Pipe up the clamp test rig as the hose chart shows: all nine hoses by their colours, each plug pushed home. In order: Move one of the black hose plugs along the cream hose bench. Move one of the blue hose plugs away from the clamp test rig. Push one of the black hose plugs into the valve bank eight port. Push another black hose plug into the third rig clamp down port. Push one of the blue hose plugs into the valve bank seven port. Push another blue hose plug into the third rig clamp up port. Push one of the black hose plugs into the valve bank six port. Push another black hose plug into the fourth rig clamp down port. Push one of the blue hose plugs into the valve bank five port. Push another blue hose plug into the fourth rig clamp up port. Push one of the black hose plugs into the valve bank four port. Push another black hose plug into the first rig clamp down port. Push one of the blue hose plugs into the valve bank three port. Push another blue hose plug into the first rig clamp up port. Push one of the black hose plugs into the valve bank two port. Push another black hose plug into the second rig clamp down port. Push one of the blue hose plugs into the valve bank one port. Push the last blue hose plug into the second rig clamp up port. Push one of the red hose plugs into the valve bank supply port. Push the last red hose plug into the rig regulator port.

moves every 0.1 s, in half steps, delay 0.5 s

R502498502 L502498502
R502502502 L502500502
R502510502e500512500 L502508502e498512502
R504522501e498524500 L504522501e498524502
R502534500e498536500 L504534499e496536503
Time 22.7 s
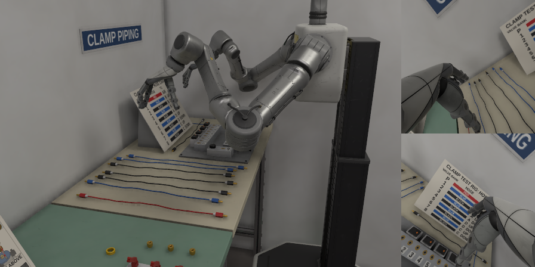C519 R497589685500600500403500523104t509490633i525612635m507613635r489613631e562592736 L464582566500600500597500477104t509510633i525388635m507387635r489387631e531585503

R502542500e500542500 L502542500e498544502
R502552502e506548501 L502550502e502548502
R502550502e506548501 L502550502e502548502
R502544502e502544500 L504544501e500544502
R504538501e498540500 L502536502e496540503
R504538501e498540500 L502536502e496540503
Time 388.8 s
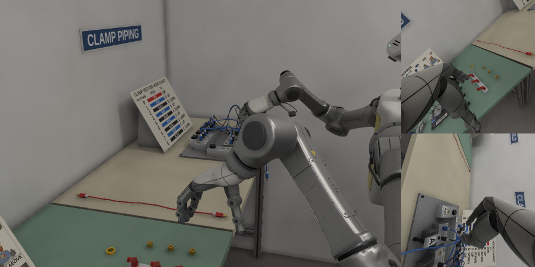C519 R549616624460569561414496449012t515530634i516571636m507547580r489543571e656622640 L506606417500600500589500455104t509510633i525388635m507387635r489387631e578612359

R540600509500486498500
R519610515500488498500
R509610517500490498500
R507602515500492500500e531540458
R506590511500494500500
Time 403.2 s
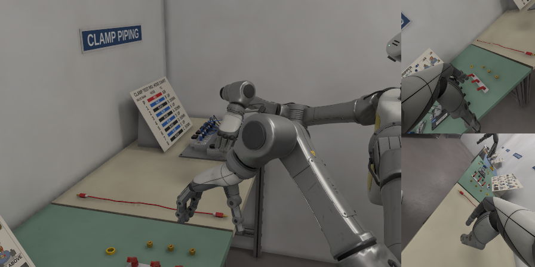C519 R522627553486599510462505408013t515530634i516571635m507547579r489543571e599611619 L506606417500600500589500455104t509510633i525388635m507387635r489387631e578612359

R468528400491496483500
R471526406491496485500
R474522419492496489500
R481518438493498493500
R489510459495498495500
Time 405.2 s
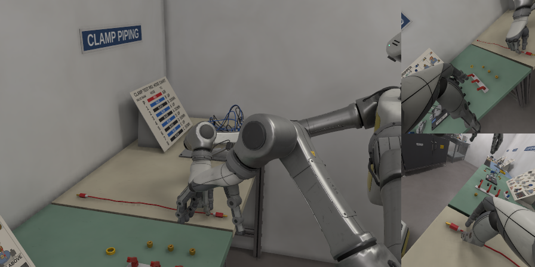C519 R505649501517598495471500404005t516536634i517567635m507547580r489543571e573613571 L506606417500600500589500455104t509510633i525388635m507387635r489387631e578611359

R556498486t501515495i502485494m500500496
R558498486t501511496i502490496r500500497
R554500484t499501500i500499500m500500497r500500497
R545500488t499502500i500499500m500500497r500500497
R535500492t499493502i499508503m500500505r500500505
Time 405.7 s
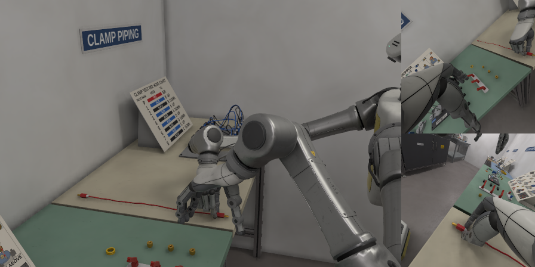C519 R513651499516599495471499404000t517539633i518559634m507547578r489544570e576620574 L506606417500600500589500455104t509510633i525388635m507387635r489387631e578612359

R525500494t499500500i499502501m500500505r500500505
R515500495t499501500i500500499m500500502r500501502
R508498499t500505499i501496499m500500497r500500497
Rt500501500i500499500r500500497
Rt499496501i499506502m500500502r500499503
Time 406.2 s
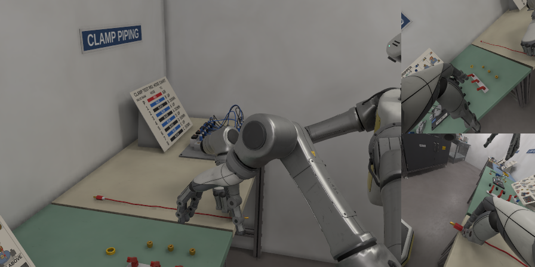C519 R524650496516599495471499404000t517543633i518555633m507547574r489544566e579624579 L506606417500600500589500455104t509510633i525388635m507387635r489387631e578612359

Rm500500502r500500504
Rm500500502
R502498500502502498500t499497501i499504501m500500502
R500498500506504489500t499494500i499506500
R500500500510506478500t499492500i499508500
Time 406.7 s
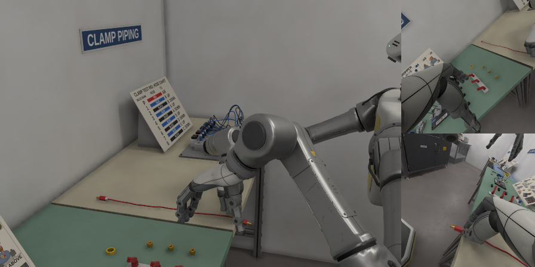C519 R526651495516599495471500404000t517542633i518558634m507547577r489543568e580625579 L506606417500600500589500455104t509510633i525388635m507387635r489387631e578612359

R502504498511508472500
R505510495511508472500
R511516494513508471500i500504501
R511514496513508471500i500503500
R508508497512506474500i500501500
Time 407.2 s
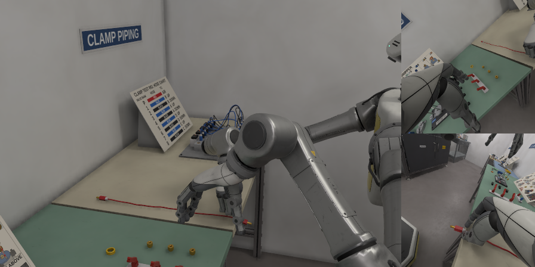C519 R526651495525597498469506405007t516534634i517567635m507547580r489544572e578622577 L506606417500600500589500455104t509510633i525388635m507387635r489387631e578612359

R506506499510506476500
R504504499507504484500i500499500e490482477
R502500500503502493500
hold
Ri499500500
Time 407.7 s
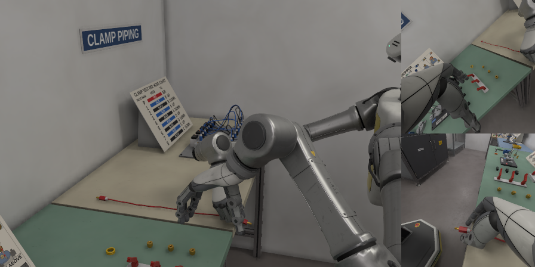C519 R529653494550587505467525409012t515531634i517571635m507547580r489544572e574618568 L506606417500600500589500455104t509510633i525388635m507387635r489387631e578612359

hold
hold
R502500502502498500500t500503500i500497500e495488495
Rt501504500i501495500e493484495
R502500502500498498500
Rt500504500i500495500
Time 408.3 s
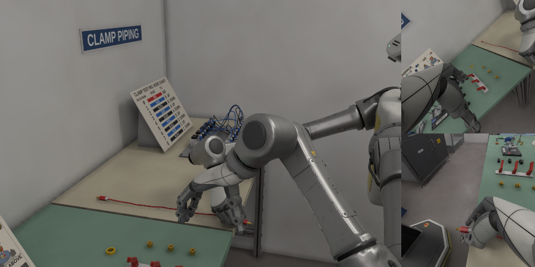C519 R529654493556583507467530410012t515530634i516571635m507547580r489543571e573616566 L506606417500600500589500455104t509510633i525388635m507387635r489387631e578612359

Ri500496500
Rt500503500i500495500
Rt501504500i501495500
Rt500506498i501494498
Rt502520493i504481492m500500497r500500497
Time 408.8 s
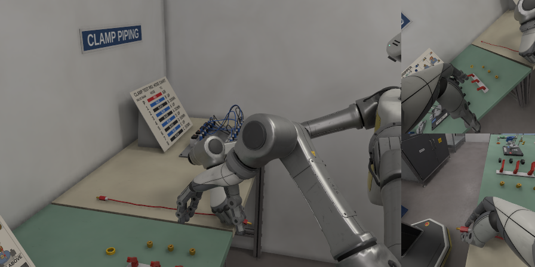C519 R529654494556582508468530410005t516535634i517566635m507547580r489543571e572614566 L506606417500600500589500455104t509510633i525388635m507387635r489387631e578611359

Rt504532485i506469483
Rt504535483i506467481m500500496r500500497
Rt503528488i504473487m500500497r500500497
R504496501500500502500t502524490i503477489m500500497r500500497
R506476501500496510500t502524490i504477489m500500497r500500497
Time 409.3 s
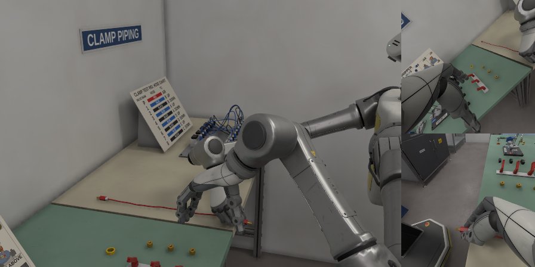C519 R529654494556582508468530410001t516537634i518561635m507547580r489543571e572614566 L506606417500600500589500455104t509510633i525388635m507387635r489387631e578611359

R506454501497494519500t502521492i503480491m500500497r500501497
R508432501496490525500t502515495i500485494m500500497r500501497
R508422501495488531500t502518493i502482492m500500497r500501497
R508416501494488536500t503522491i504478490m500500497
R508414501494488536500t502521492i503479491m500500497r500501498
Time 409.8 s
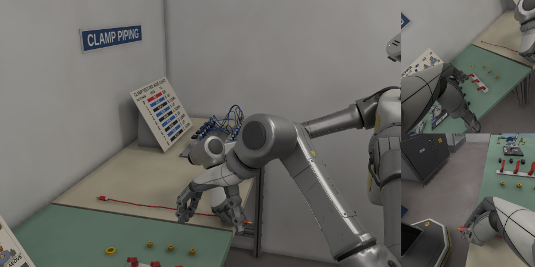C519 R529652494554584508469529410000t517538634i520561635m507547574r489543565e572614567 L506607417500600500589500455104t509510633i525388635m507387635r489387631e578611359

R510412500494486534500t503522491i502478490m500501498
R510412500494486534500t503526489i503475488r500501499
R511414502494488536500t504529487i505472486m500501499r500501499
R511412502496488535500t503522491i502478490m500501499
R515406504496486535500t502515495i502486494r499501499
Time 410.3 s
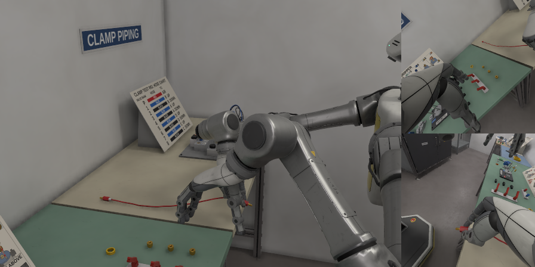C519 R529633494527596509471517406000t517538634i519561635m507547569r489545561e572605577 L506606417500600500589500455104t509510633i525388635m507387635r489387631e578612359

R517400507496486535500
R522394510498488533500i500485494e501450520
R527390514499490529500t503517494i503483493e500444512
R531388515501490526500t503517494r500500501
R533390517502490524500t503520492i504480491
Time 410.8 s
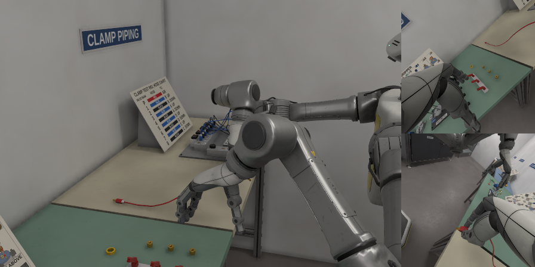C519 R530610494493600506480504402000t517538633i520561635m507549567r489546560e572594584 L506606417500600500589500455104t509510633i525388635m507387635r489387631e578612359

R534390518502492524500t503519493i503481492
R534390518502492522500t503520492i503480491
R534390518502492522500t503519493i502481492
R534392520502492524500t503520492i504480492
R534392522502492524500t503519493i503482493
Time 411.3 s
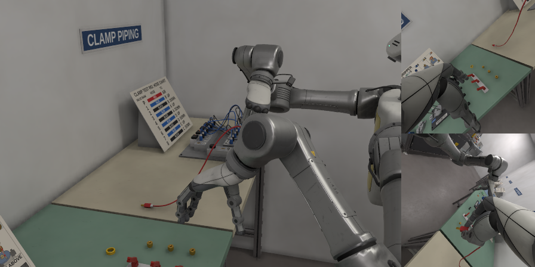C519 R535581497466594503489499401001t517538634i518561635m507549567r488547560e573577589 L506606417500600500589500455104t509510633i525388635m507387635r489387631e578612359

R536402530502496522500t503517494i503484494e519448513
R540448552501502518500t502514495i501485494
R539504574500508512500t503518493i503481492
R533548584501512504500t504522491i504477490
R526572581500514498500t504525489i505474488
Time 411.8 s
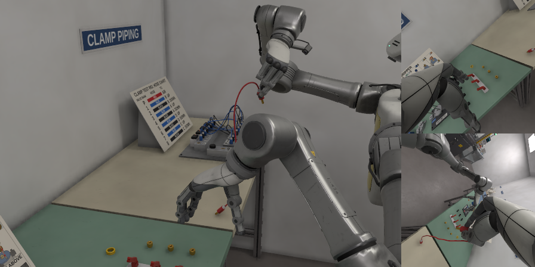C519 R543552502446584501497499400001t517539633i519562635m507549567r488547560e577559593 L506606417500600500589500455104t509510633i525388635m507387635r489387631e578612359

R523584573499516494500t505529488i506471486
R523586571499516494500t505532485i507468483
R523586573501516494500t505533484i507467482
R523584575501516494500t505533484e551574558
R523584573499516494500t505533484 Le496504503
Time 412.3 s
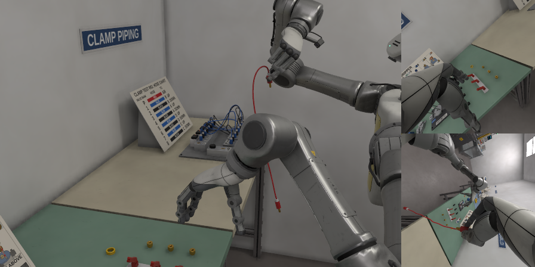C519 R551554520439579506490499401000t517539633i517562635m507549567r488547560e585563608 L506606417500600500589500455104t509510633i525388635m507387635r489387631e578612359

R523584573499516496500t505533484
R523584573499514496500t505533484
R523582573499514496500t505533484
R523582573501516494500t505533484
R523582573501516494500t505533484
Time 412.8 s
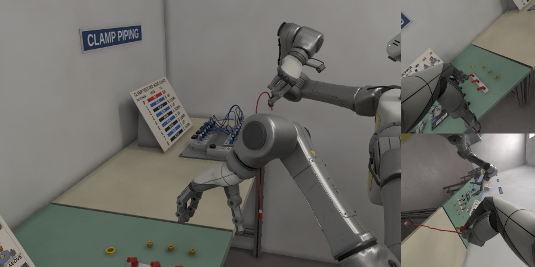C519 R557577539444582513475499403000t517539633i517561635m507549567r488547560e599582625 L506606417500600500589500455104t509510633i525388635m507387635r489387631e578612359

R521582573499516496500t505533484
R521582575499516496500t504530486i506470484
R522574581502520498500t503522491i504477490r500500499
R523562587502526500500t503514495i503485494m500500499
R520538590505532503500
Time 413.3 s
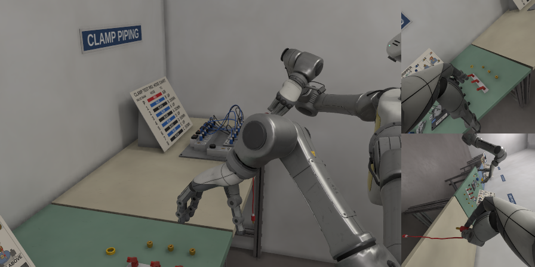C519 R562599559449584520462499407000t517539633i517561635m507549567r488547560e622601638 L506606417500600500589500455104t509510633i525388635m507387635r489387631e577612359

R518518590507536505500t503518494i501481492m499500500
R513500589509538507500t504522492i503478490m500500501
R509490584509538507500t504526489i504475488
R500486581510538508500t505529487i506472486r500500501
R488486581508538509500t505532485i506469484
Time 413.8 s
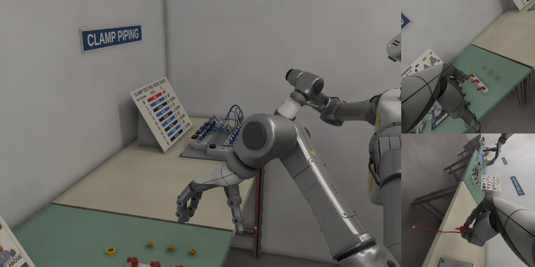C519 R567617581455584530444500417001t517538633i519562635m507549567r488547559e652612643 L506606417500600500589500455104t509510633i525388635m507387635r489387631e577612359

R461490580508534509500t505534484i507467482
R434494574507530507500t505533484e455500500
R409498561507522505500t505533484e428506496
R396502545505516505500t505533484e415514490
R392504535505512505500t505533484e410516485
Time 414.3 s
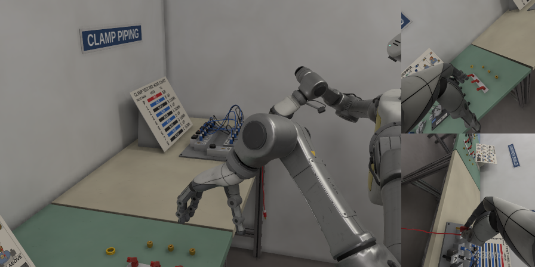C519 R568616604464579550419501441000t517539633i517561635m507549567r488547560e665608645 L506606417500600500589500455104t509510633i525388635m507387635r489387631e577612359

R392504535505510505500t505533484e411514481
R392504535503510506500t505533484e413510477
R390504535503510506500t505533484
R390504533505508505500t505533484
R390506533505508505500t505533484
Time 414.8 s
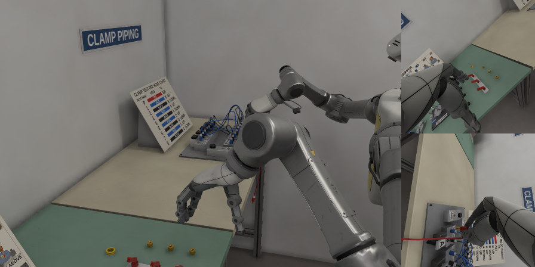C519 R546617621472575560409500458000t517539633i517561635m507549567r488547560e648610643 L506606417500600500589500455104t509510633i525388635m507387635r489387631e577612359

R390508533503508506500t505533484
R396514532503508506500t505533484
R413532525505506505500t505533484e439502466
R438548517503504506500t505533484
R467552508503502504500t505533484
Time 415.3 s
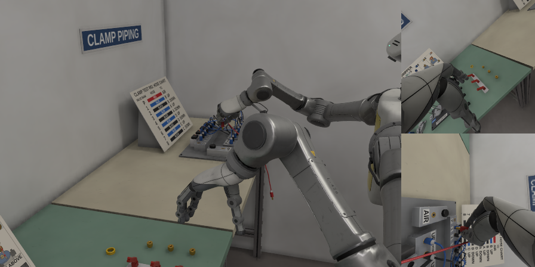C519 R517619631476573564406499466000t517539633i517561635m507549567r488547560e626612636 L506606417500600500589500455104t509510633i525388635m507387635r489387631e577612359

R490544500t505533484
R499528496t505530486i506470484
R502512498t503523491i504477490m500500499r500500499
Rt503514495i503485494
hold
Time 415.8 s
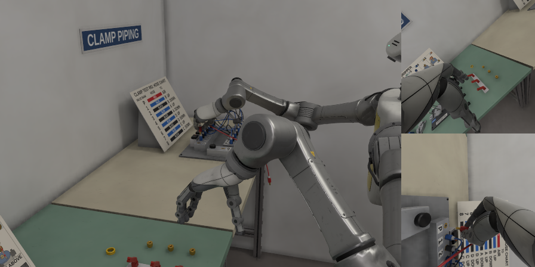C519 R498629638479571567404498472000t517539633i517561635m507549567r488547560e613614629 L506606417500600500589500455104t509510633i525388635m507387635r489387631e577612359

hold
Rm500500501
hold
hold
hold
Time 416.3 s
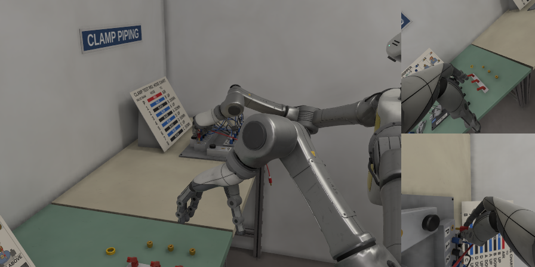C519 R497633638478571567404497472001t517538633i519562635m507549567r488547560e614616628 L506606417500600500589500455104t509510633i525388635m507387635r489387631e578612359

hold
hold
R502506502502510512500
R503514504504516522500
R502516502503512518500t504517494i502483493r500500501
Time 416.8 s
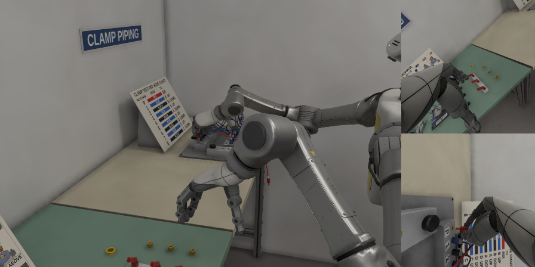C519 R497633637478571567404497472001t517538633i519561635m507549567r488547559e614616628 L506606417500600500589500455104t509510633i525388635m507387635r489387631e577612359

R502512502t504521492i502480491
R504512501t504519493i502481492
R504510501t504515495i502486495
R502508502t504517494i503484494
Rt505520493i504480492
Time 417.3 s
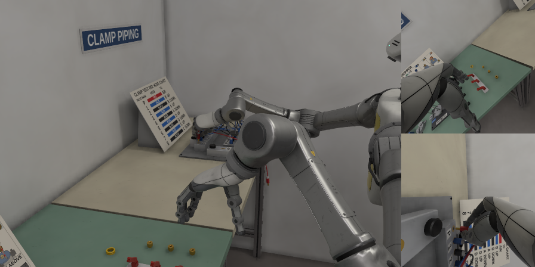C519 R497635638476567570403488479001t517538633i519561635m507549567r488547560e616621627 L506606417500600500589500455104t509510633i525388635m507387635r489387631e577612359

Rt505524490i505476489
Rt505527489i504473487
Rt506530486i505469484
Rt506533484i507467482
R502506502t506533484
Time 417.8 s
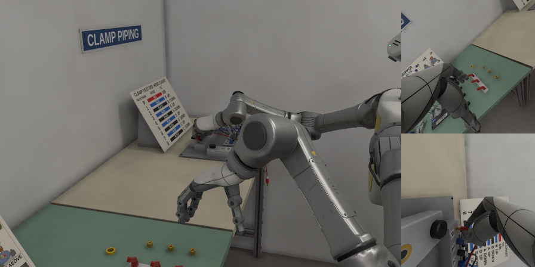C519 R497637638476567571403487479001t517538633i518562635m507549567r488547560e616622626 L506606417500600500589500455104t509510633i525388635m507387635r489387631e577612359

R502498502t506533484
R502490502t506533484
R502484502
R504478501t505526489i505473487r500500499
R504482501t504518493i503481492m500501499
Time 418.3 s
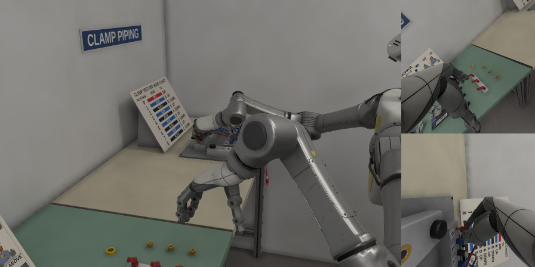C519 R497637638476567571403487479000t517539633i517561635m507549567r488547560e616622626 L506606417500600500589500455104t509510633i525388635m507387635r489387631e577612359

R504490501t504514495i502485494m500500499e496490503
Rt504514495
Rt504514495m500500501
hold
hold
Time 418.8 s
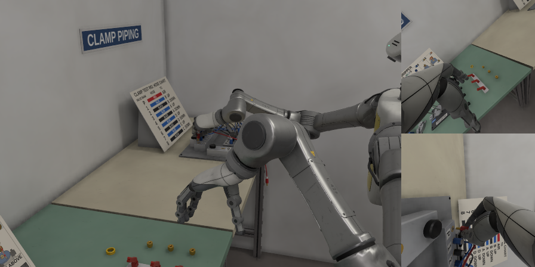C519 R497633638476567570403487479000t517539633i517562635m507549567r488547560e615621627 L506606417500600500589500455104t509510633i525388635m507387635r489387631e577612359

R502504500501494492500
R502512500500488486500
R502514502498490488500t504516494i503483493r500500501
R504512501t504515495i503485494
R504510499t504515495
R502510500t504515495
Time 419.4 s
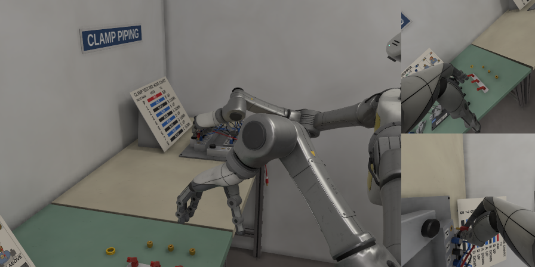C519 R497634638476567570403488479001t517538633i517562635m507549567r488547559e615619627 L506606417500600500589500455104t509510633i525388635m507387635r489387631e577612359

R502508500t504515495
Rt504514495
Rt505518494i503481493
Rt505522492i504478490
Rt505525490i504474488
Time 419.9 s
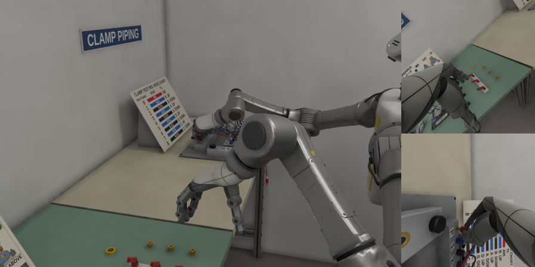C519 R497637638477569569404495473001t517538633i518562635m507549568r488547560e615619628 L506606417500600500589500455104t509510633i525388635m507387635r489387631e577612359

Rt506529488i506471486
R502502502t506534484i507467482
R503506504t506533484
R503512504
R503518504t506533484
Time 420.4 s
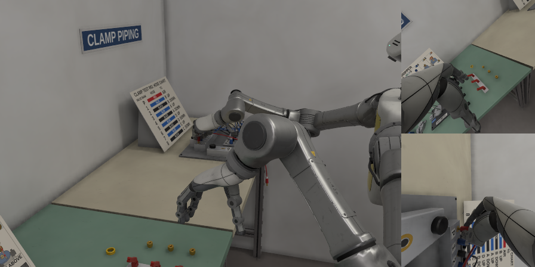C519 R497638638477569569404495473001t517538633i517561635m507549568r488547560e615619627 L506606417500600500589500455104t509510633i525388635m507387635r489387631e577612359

R503522504
R503524504
R501526506
hold
hold
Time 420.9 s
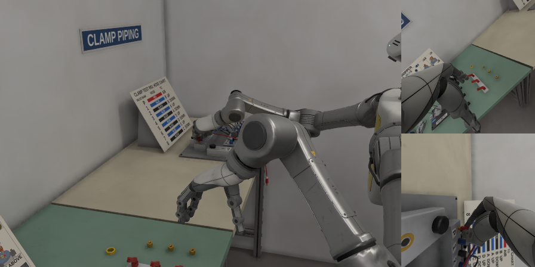C519 R497639638477569569404494473000t517539633i517561635m507549568r488547560e616620627 L506606417500600500589500455104t509510633i525388635m507387635r489387631e577612359

hold
hold
R503510504t504533484
R503502504t504533484
R503496504t504533484
